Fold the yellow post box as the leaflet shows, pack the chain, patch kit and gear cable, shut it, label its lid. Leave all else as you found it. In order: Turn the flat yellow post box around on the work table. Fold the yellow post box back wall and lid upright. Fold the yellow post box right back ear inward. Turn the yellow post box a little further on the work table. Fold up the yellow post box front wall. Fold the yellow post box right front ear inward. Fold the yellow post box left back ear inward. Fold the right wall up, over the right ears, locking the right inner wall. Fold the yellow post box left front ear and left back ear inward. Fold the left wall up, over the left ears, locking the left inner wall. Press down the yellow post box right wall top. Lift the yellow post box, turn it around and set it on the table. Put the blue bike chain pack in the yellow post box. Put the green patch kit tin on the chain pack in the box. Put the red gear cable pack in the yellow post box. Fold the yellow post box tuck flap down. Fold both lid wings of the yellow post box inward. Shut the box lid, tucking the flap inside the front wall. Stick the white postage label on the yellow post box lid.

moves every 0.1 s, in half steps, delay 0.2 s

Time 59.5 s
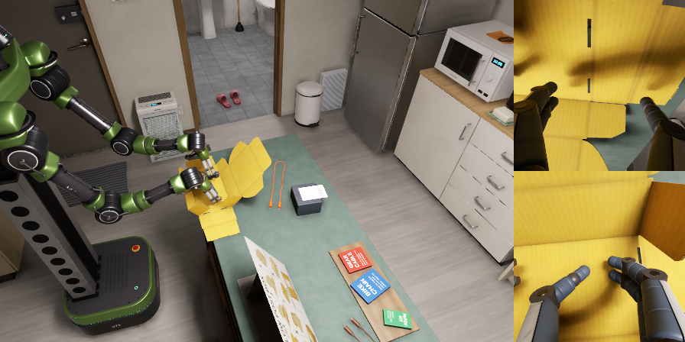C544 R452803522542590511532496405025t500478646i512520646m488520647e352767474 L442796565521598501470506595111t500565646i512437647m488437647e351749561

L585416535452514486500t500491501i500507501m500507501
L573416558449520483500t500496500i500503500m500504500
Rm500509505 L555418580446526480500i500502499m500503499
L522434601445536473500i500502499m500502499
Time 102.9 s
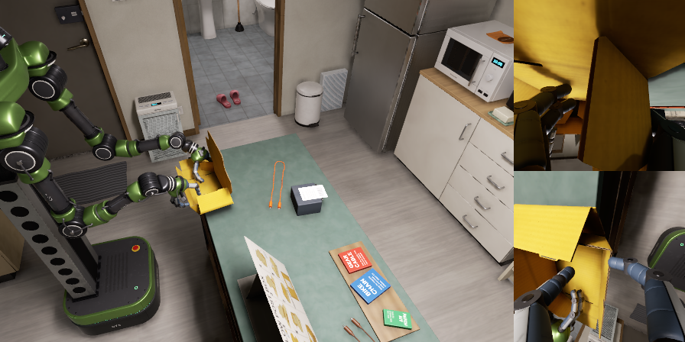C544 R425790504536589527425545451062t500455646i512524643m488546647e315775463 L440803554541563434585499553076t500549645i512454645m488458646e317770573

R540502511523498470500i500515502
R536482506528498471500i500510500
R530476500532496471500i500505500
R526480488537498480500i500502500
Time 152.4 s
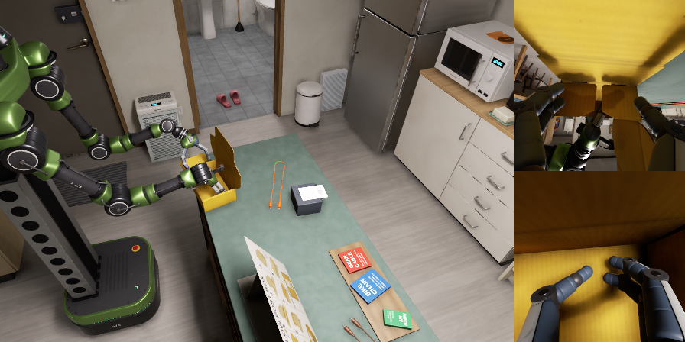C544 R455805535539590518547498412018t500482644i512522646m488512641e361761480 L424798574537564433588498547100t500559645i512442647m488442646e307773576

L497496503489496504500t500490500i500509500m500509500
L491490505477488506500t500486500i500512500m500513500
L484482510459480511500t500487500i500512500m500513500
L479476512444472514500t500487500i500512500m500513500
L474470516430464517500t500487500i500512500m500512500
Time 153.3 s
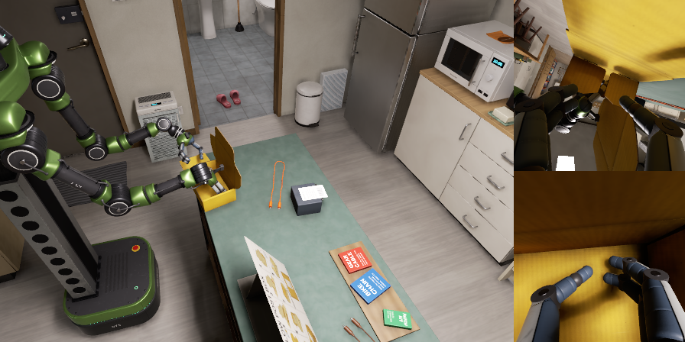C544 R455805535539590518547498412018t500482644i512522646m488512641e361761480 L419791577549532419573536559052t500534645i512465647m488466646e300774575

L469484509415458525500t500499500i500502500m500501500
L471492508414458527500t500490498i500509499m500509499
L470498507414458527500t500502501i500502500m500501500
L470500507414458527500t500494499i500505499m500505499
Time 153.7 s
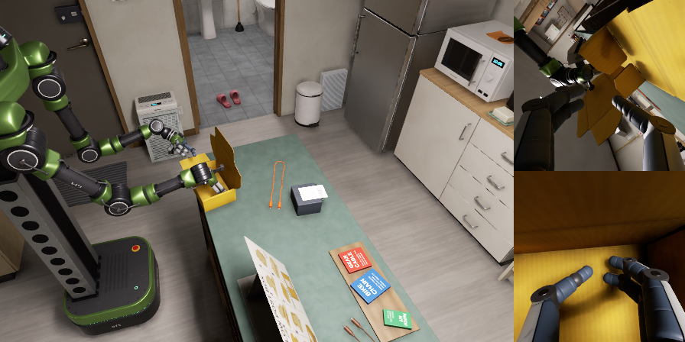C544 R455805535539590518547498412018t500482644i512522646m488512641e361761480 L414786579567500426551572547038t500527645i512471646m488472646e290775571

L470500507414458527500t500504502i500499501m500498501
L472502504414458527500t500503501
L471502502414460527500
L468508499415460529500i500499500
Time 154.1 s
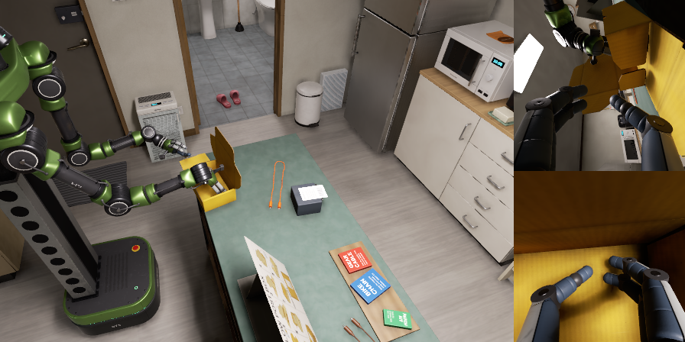C544 R455805535539590518547498412018t500482644i512522646m488512641e361761480 L409785581585481451529595513034t500525645i512475646m488475646e279775565

L468512499415460529500
L464516496416460531500
L464518494416460531500
L464518494416460531500
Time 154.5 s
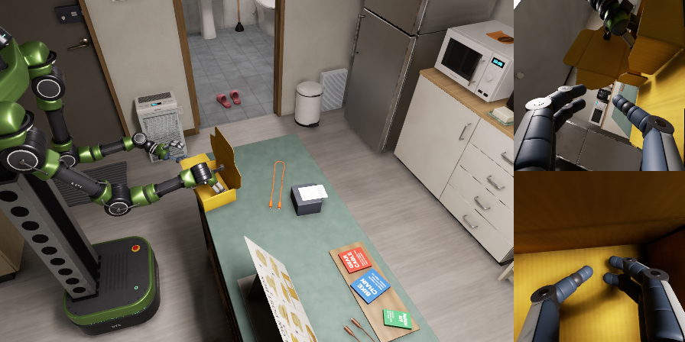C544 R455805535539590518547498412018t500482644i512522646m488512641e361761480 L404786581596479484515594469038t500528645i512473647m488473647e268772561

L466520493416460531500
L466524495414460532500
L466530495414462534500
L466546500414462534500
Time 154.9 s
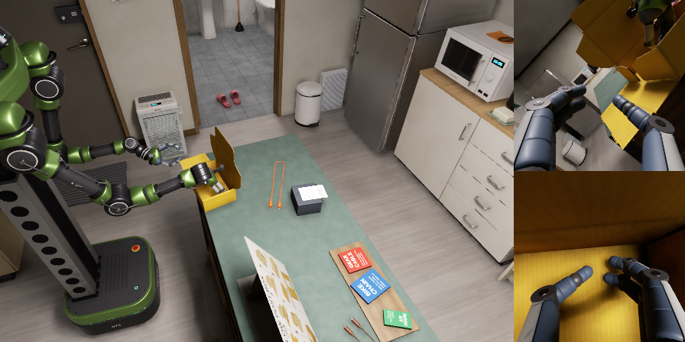C544 R455805535539590518547498412018t500482644i512522646m488512641e361761480 L398790581599497514511570430038t500528645i512473647m488473647e258770561

L467560504416462533500
L469574507416462533500
L474580510422466531500
L496578512446476520500
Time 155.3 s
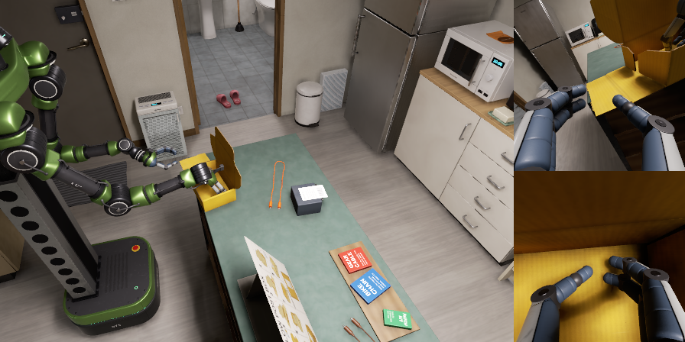C544 R455805535539590518547498412018t500482644i512522646m488512641e361761480 L392798581591528529520531407038t500528645i512473647m488473647e254768562

L521570516473488508500
L539550520493496498500
L548524525499498496500
L548496525492498496500
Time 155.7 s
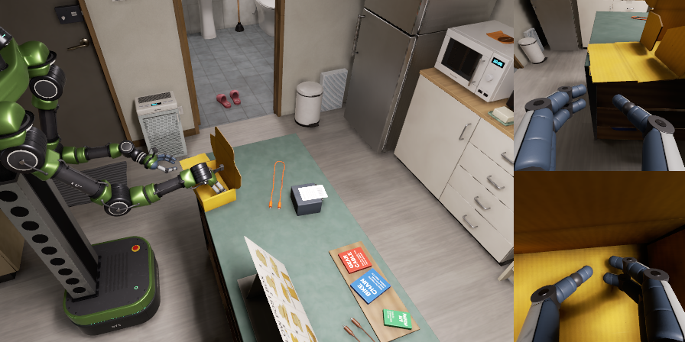C544 R455805535539590518547498412018t500482644i512522646m488512641e361761480 L391812584584546530531505405038t500528645i512473647m488473647e259770562

L542470521483498494500
L530444512463494486500
L522426502446492480500
L523422494428488471500
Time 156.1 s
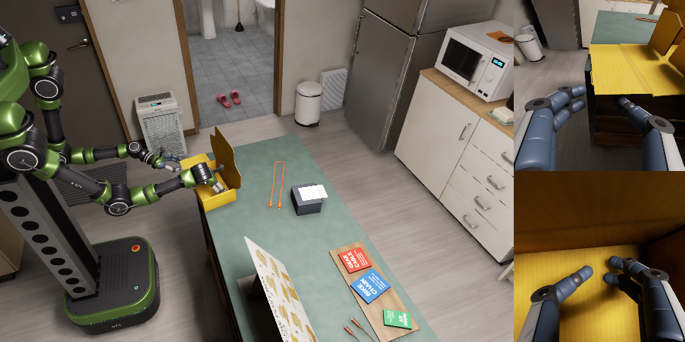C544 R455805535539590518547498412018t500482644i512522646m488512641e361761480 L399811587585545528532498405038t500528645i512473647m488473647e265772562

L530426483419488466500
L540432470419488466500
L553436459428488471500
L564438447444492480500t500501500
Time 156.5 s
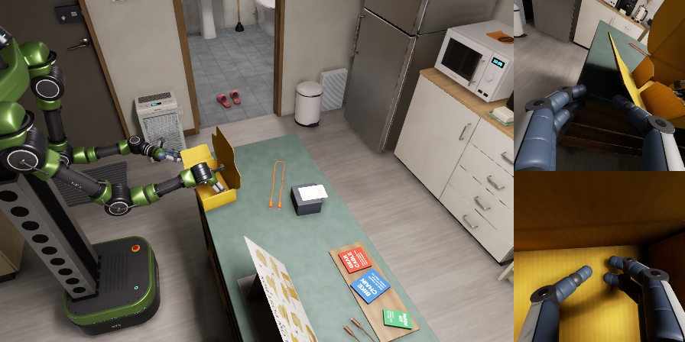C544 R456805536539590519547498412019t500481644i512522646m488512642e362761480 L403798586591539515534455418038t500528645i512473647m488473647e267772562

L569444438460496491500
L565452429484502504500
L560462425503508514500
L547476431519510523500
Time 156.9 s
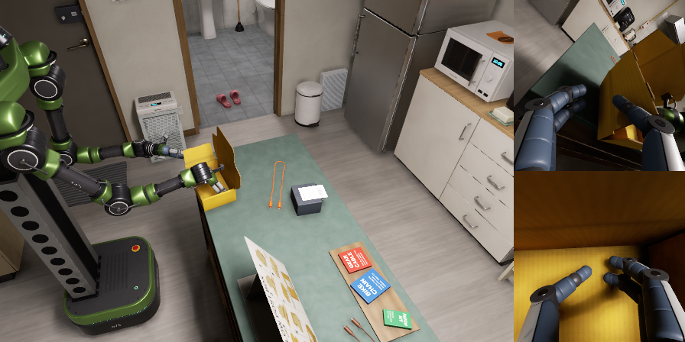C544 R456805536539590519547498412019t500481644i512522646m488512642e362761480 L414787577594533508531428438038t500528645i512473647m488473647e273774567

L537490444528512530500
L530498453534512534500
L525508459539512541500
L522520462543512548500t500503501
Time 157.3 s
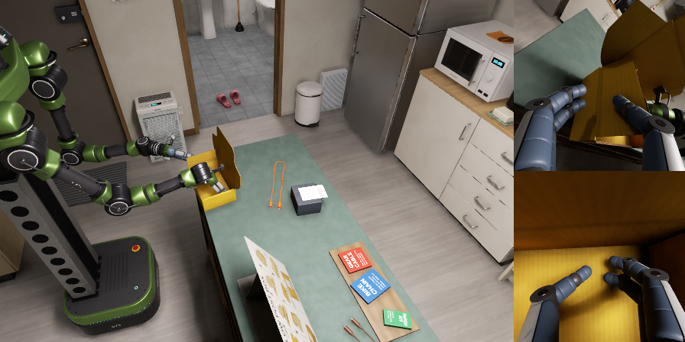C544 R456805536539590519547498412019t500481644i512522646m488512642e362761480 L422783565589545506536439429037t500527645i512473647m488473647e281775569

L517528472541508549500t500504501
L513530483536506544500t500505502
L505524492524502532500
hold
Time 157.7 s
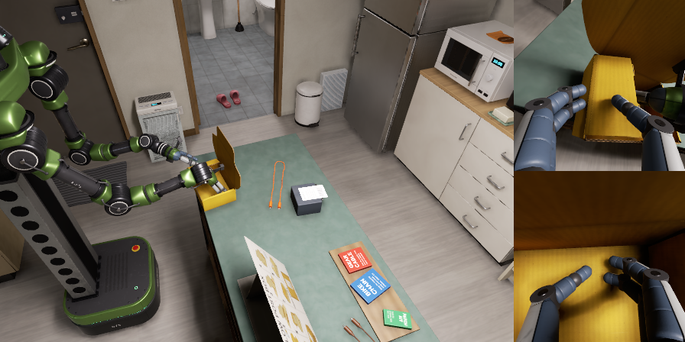C544 R456805536539590519547498412019t500480644i512522646m488512642e362761480 L425787559576564514543468415037t500527645i512473647m488473647e293775569

L500508500t500502500
hold
hold
Lt500500499
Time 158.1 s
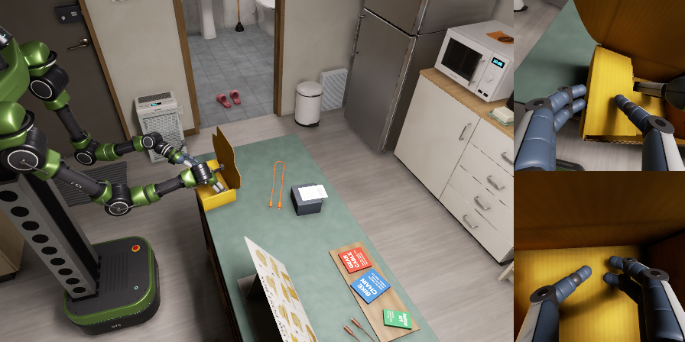C544 R456805536539590519547498412019t500480644i512522646m488512642e362761480 L425789559569570519545479413040t500530646i512473647m488473647e296775569

L502504499503502501500t500499500
L504514500506506511500
L508526499509510520500t500498500
L513534500509510531500
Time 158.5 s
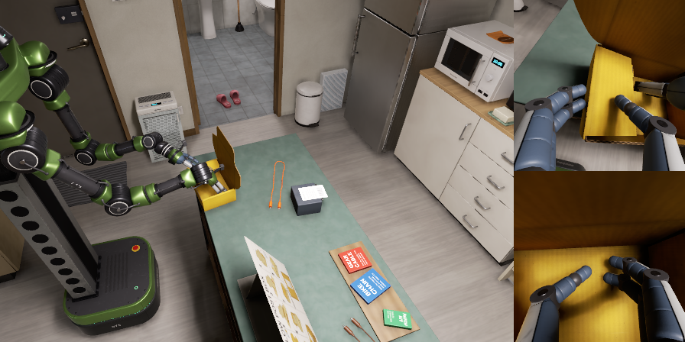C544 R456805536539590519547498412019t500480644i512522646m488512642e362761480 L425790559568571519544481412040t500530646i512473647m488473647e296775569

L515536499508510538500
L513536500503506542500t500498500
L509534501499504543500
L505530502496502540500
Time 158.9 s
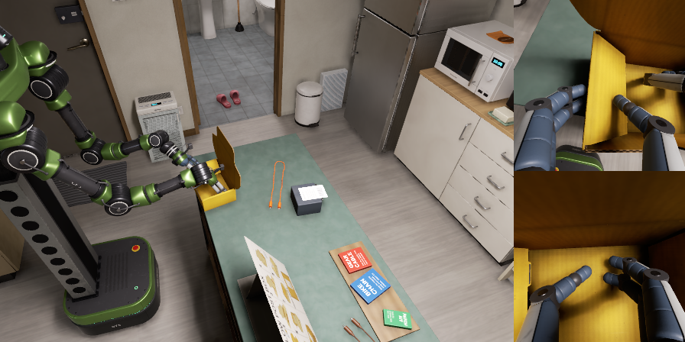C544 R456805536539590519547498412019t500480644i512522646m488512642e362761480 L427796559554582518541493409039t500529646i512473647m488473647e307773569

L503524503496502536500
L503516503496500523500
L501508502498500511500
Lt500499499
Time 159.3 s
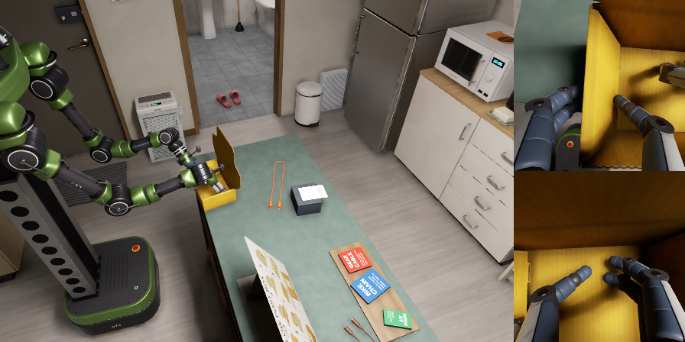C544 R456805536539590519547498412019t500480644i512522646m488512642e361761480 L428801559535592515541500409038t500528646i512473647m488473647e317770569

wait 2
Lt500499500i500501500m500501500
L499502503t500501500i500505500m500506500
L498504505
L496504508i500505500m500506500
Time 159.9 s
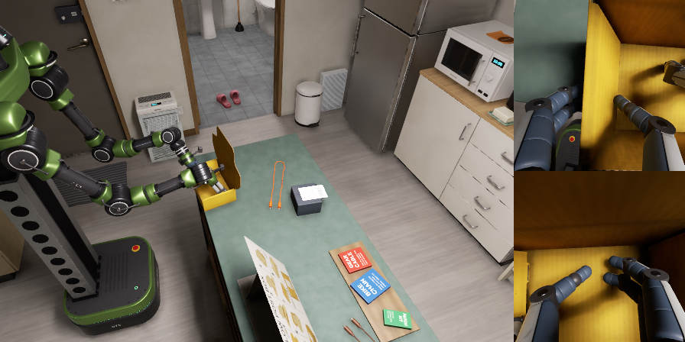C544 R456805536539590519547498412019t500480644i512522646m488512642e361761480 L428801559535593515541500409037t500529645i512475647m488476647e317770569

L496504508i500505500m500506500
L496504508t500500501i500505500m500506500
L496504508i500505500m500506500
L496504508i500505500m500501500
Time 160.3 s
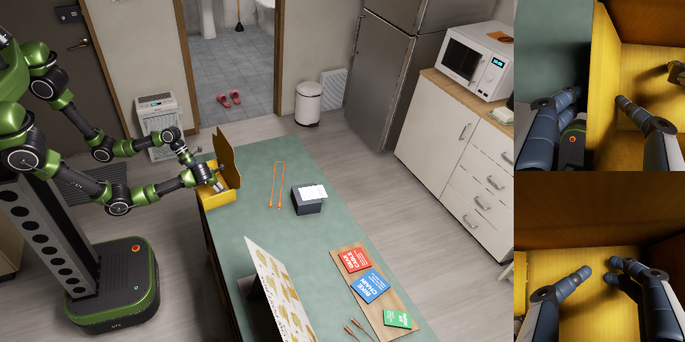C544 R456805536539590519547498412019t500480644i512522646m488512642e361761480 L427801561535593515541500409034t500531645i512480647m488481647e317770569

L498504507t500499500i500505500
L500506504i500505500
L500506504i500506500
L499510503t500498499i500501499m500502499
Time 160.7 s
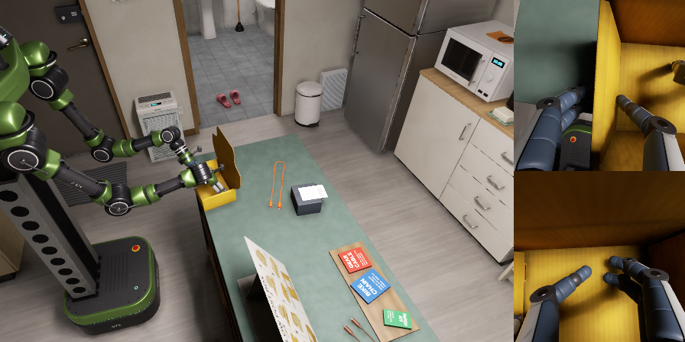C544 R456805536539590519547498412019t500480644i512522646m488512642e361761480 L427802562535593515541500409031t500532646i512485647m488482647e316771570

L500510500t500487497i500507497m500509497
L500512500t500477492i500514493m500517493
L500512500t500472489i500520491m500520491
L500514500t500475490i500520490
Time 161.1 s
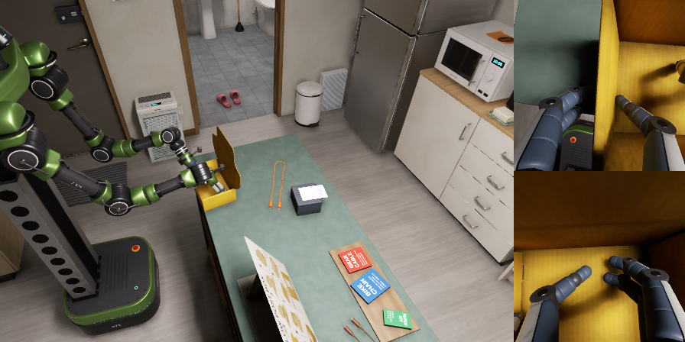C544 R456805536539590519547498412019t500480644i512522646m488512642e361761480 L427803562535593515541500409023t500527645i512488646m488488645e316771570

L500516500i500521491m500517493
Lt500480493i500520491
Lt500484495m500515494
Lt500488496i500519492m500515494
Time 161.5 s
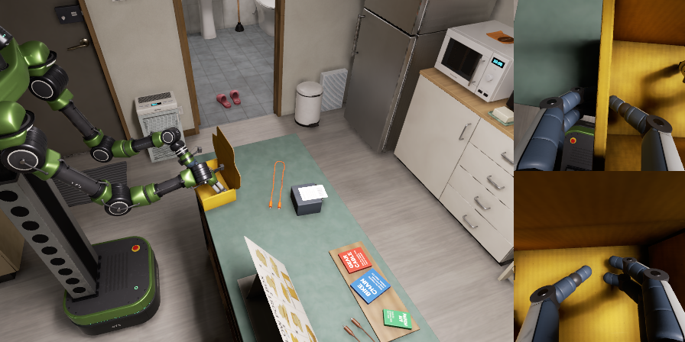C544 R456805536540590518547498412019t500481644i512522646m488513642e362761480 L426804563535592516542500409004t500514640i512493643m488494643e315771570

Lm500515494
hold
L501510491
L501500497500500500500m500515493
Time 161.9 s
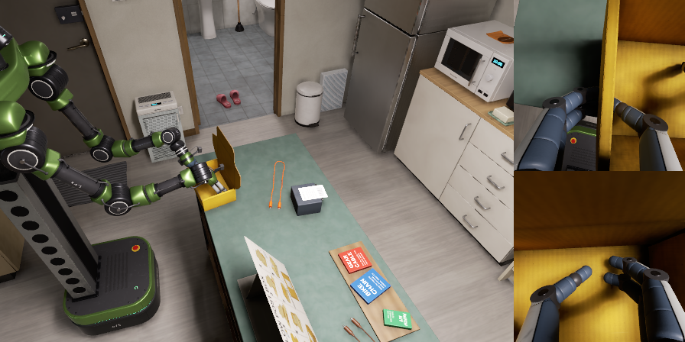C544 R456805536540590518547498412019t500481644i512522646m488513642e362761480 L426804563535592516542500409004t500515641i512494644m488494643e316771570

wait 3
L499500498500500500500
hold
L501500497
hold
hold
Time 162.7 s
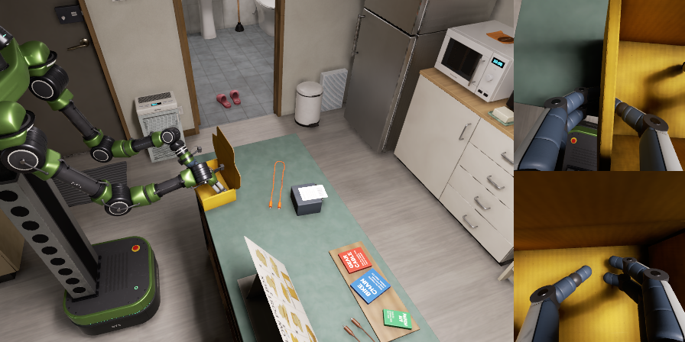C544 R456805536539590519547498412019t500480644i512522646m488512642e361761480 L426804564535592516542500409004t500516642i512495644m488495643e315771570

L500500500
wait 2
Lt500484494i500518491m500515493
L501500497t500485495i500517492m500514494
L502504493t500493498i500508497m500506497
L504510488t500500499i500499500m500499500
L504512488498502501500t500502499i500498499m500498499
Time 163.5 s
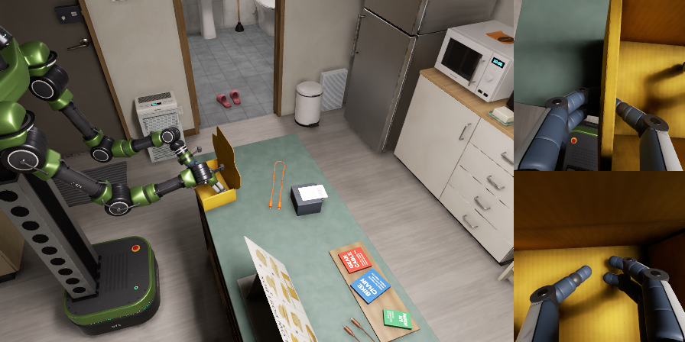C544 R456805536539590519547498412019t500480644i512522646m488512642e361761480 L426804564535592516542500409004t500517643i512496644m488496644e315771570

Lt500503500i500498499m500498499
Lt500504501i500499499m500499499
Lt500501500
Lt500498500
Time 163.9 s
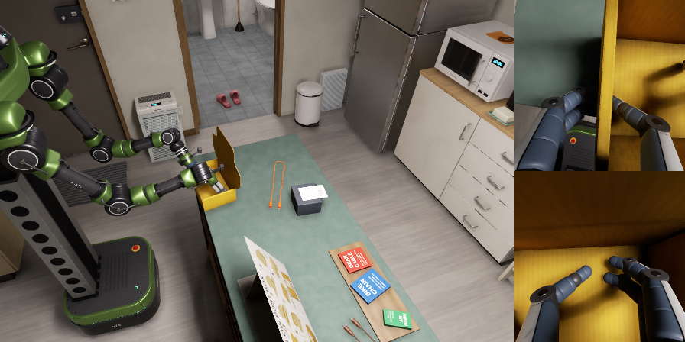C544 R456805536539590519547498412019t500480644i512522646m488512642e361761480 L426805563535592515541500409012t500519642i512490645m488491644e315771570

Lt500495500i500502499
Lt500496500
L500502496i500503499
Lm500502500
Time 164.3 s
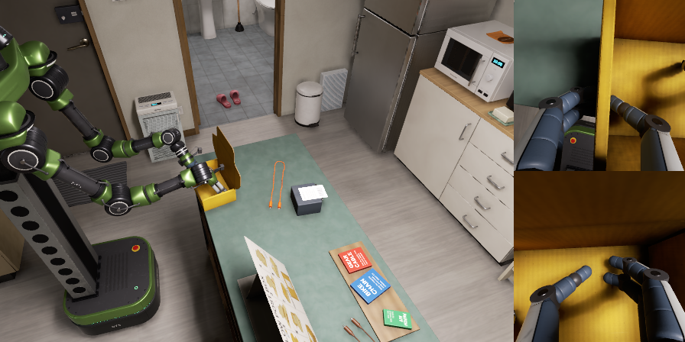C544 R456805536539590519547498412019t500480644i512522646m488512642e361761480 L426805563535593515541500409010t500516642i512489645m488490644e315771570

Li500504499
Lm500503499
L501502497i500505498
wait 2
L501500497t500504501i500500499m500498500
L499498498t500506502i500491500m500490502
L500492500t500507502i500487500m500486502
L500484500t500506502i500487502m500485503
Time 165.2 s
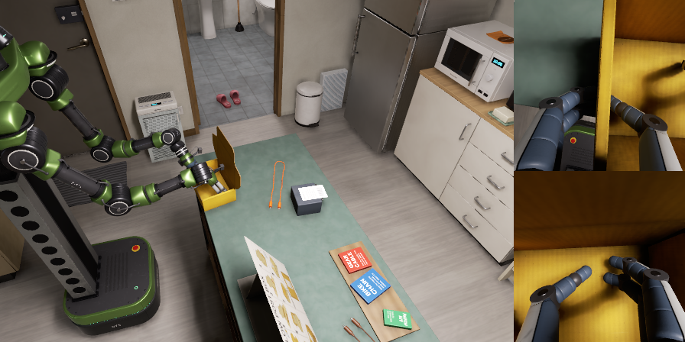C544 R456805536539590519547498412019t500480644i512522646m488512642e361761480 L426805562535593515541500409011t500517643i512489645m488489644e315771570

L501468502i500493502m500491502
L500450500t500503501m500497501
L500426500m500501500
L501410502
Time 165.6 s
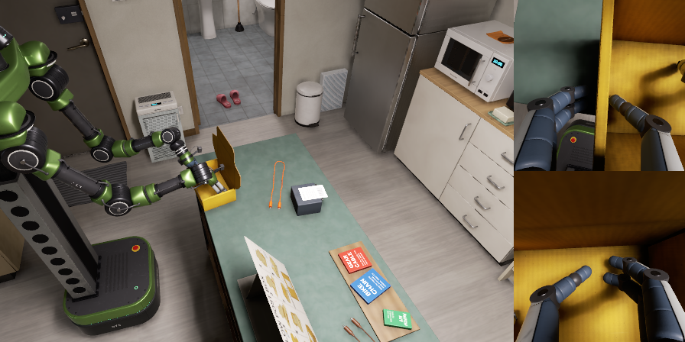C544 R456805536539590519547498412019t500480644i512522646m488512642e361761480 L426800563535593515541500409032t500524645i512476646m488475647e316770570

L500410513499500503500
L499428526500498504500
L501468532498498507500
L500504530
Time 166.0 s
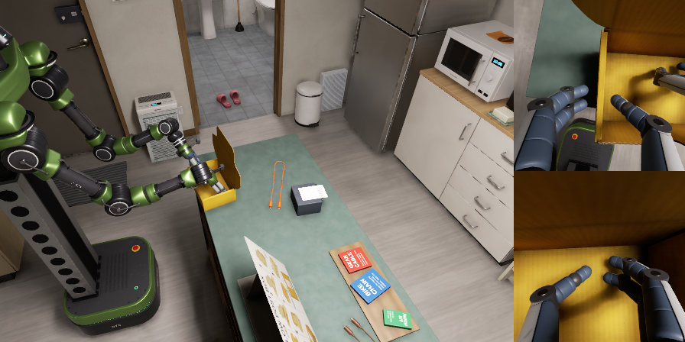C544 R456805536539590519547498412019t500480644i512522646m488512642e361761480 L426787564534593515541499409032t500525645i512476646m488476647e321769570

L501526521
L500530511
L499528503
L500526500
